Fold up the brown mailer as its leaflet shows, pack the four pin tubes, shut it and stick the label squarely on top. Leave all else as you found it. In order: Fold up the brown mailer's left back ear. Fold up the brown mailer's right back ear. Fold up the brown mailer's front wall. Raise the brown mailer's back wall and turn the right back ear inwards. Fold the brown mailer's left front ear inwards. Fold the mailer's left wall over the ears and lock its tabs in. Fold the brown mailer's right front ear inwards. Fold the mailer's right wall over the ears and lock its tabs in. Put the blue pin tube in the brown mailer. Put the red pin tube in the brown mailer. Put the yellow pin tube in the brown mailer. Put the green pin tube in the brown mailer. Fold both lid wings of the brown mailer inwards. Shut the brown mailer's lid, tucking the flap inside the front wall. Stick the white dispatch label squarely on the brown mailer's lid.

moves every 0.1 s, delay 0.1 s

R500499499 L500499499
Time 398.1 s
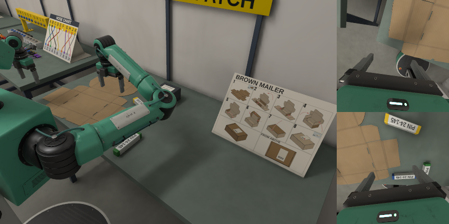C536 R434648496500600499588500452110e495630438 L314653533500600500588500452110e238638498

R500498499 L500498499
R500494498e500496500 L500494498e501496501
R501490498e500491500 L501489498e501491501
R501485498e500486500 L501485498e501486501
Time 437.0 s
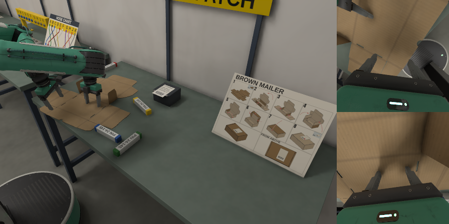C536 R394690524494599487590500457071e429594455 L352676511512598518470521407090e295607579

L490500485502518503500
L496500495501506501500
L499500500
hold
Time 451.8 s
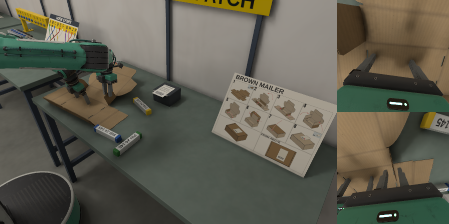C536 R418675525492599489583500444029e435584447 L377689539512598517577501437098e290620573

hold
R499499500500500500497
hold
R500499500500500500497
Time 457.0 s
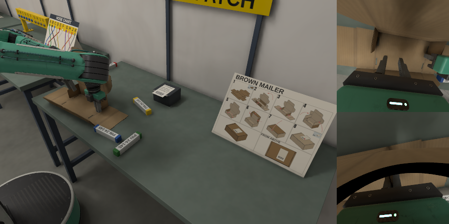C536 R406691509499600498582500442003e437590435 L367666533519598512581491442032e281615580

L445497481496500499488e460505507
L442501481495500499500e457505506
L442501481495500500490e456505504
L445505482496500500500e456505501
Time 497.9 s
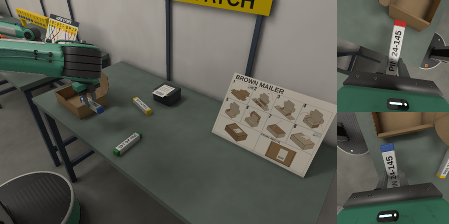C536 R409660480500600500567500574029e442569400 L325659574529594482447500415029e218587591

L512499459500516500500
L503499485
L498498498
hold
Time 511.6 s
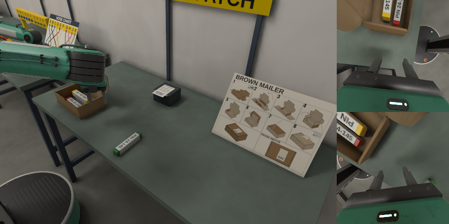C536 R417663485500600501600500507057e442574405 L330658560525594476432500427060e226591592

R541499450500524500500e488493448
R542500450500525500503
R542500451500525500500
R541500450499525500503
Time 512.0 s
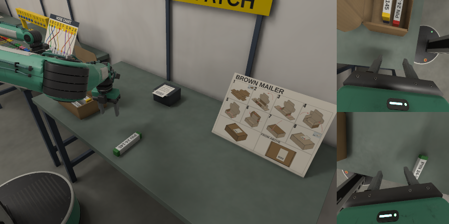C536 R436663463500600501595501470063e437571380 L330658560525594476432500427060e226591592

R541500450499524500500
R538500454500522500500
R524499471500514500500
R507499490500505500500
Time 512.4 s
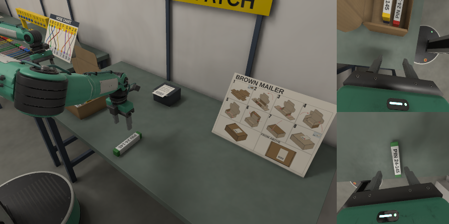C536 R453664443499600501580501440066e429569363 L330658560525594477432500427060e226591592

hold
hold
hold
hold
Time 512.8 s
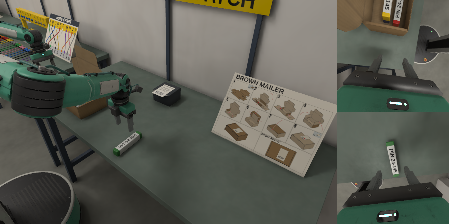C536 R454664442499600501579501439066e429569362 L330658560525594476432500427060e227591592

R501518500
R502538500e510507518
R501546501499499499500e512510523
R501543501e510512521
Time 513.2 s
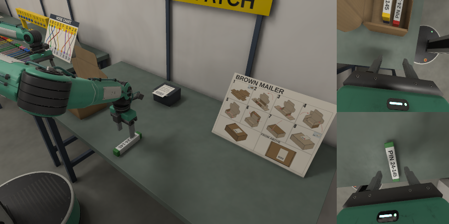C536 R455674442499600500579501439066e430571365 L330658560525594477432500427060e226591592

R499533500e507511516
R499521499501500500460
R499510499501500500460
R499502499500500499466
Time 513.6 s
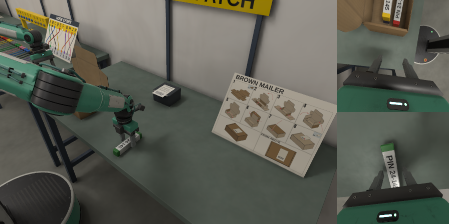C536 R455688442500600500579500439045e433575372 L330658560525594477432500427060e226591592

hold
hold
hold
R499495500500500500492
R499475500
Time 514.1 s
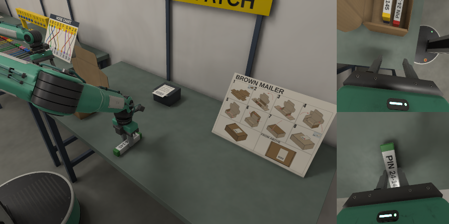C536 R455688442500600500580500439029e434575372 L330658560525594476432500427060e226591592

R498454500500498500500
R497444500500487500500
R494446503500474500500
R486459512500468500500
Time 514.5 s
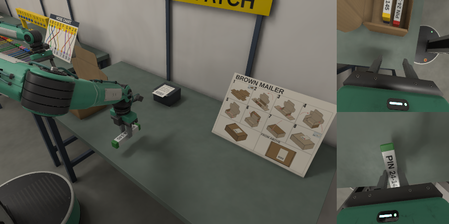C536 R454672443500600500584500446029e431571365 L330658560525594476432500427060e226591592

R476474522499467500500
R468487531499467500500e512497521
R463493535500467500500
R460497537500467499500
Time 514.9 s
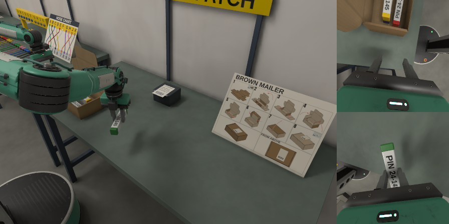C536 R445660451500600500600500492029e432568367 L330658560525594477432500427060e226591592

R458499537500467500500
R458499538500468500500
R458498538500468500500e515501546
R458498539500467500500
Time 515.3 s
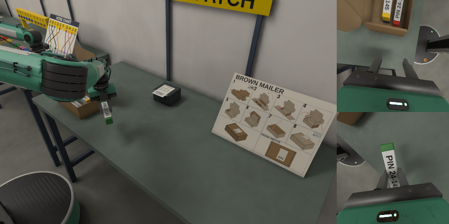C536 R428660467500600500591500541029e438570382 L330658560525594476432500427060e227591592

R461498536500470500500
R475499521500482500500
R491499506
R499499499501499500500
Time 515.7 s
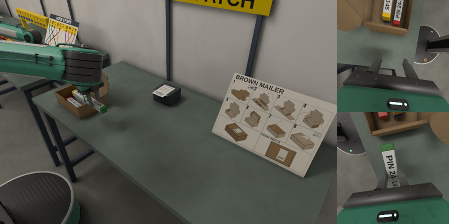C536 R413660482501600499567500574029e442571400 L330659560525594476432500427060e227591592

hold
hold
hold
hold
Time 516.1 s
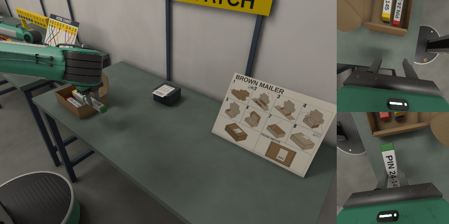C536 R413660482500600500567499575029e442571400 L330658560525594477432500427060e226591592

hold
R500499499
hold
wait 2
R481500519
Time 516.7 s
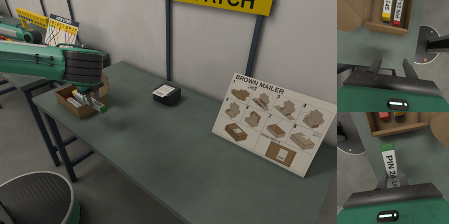C536 R413660482500600500567500574029e442571400 L330658560525594476432500427060e226591592

R463501539e504506556
R454502549
R454502548
R452503544
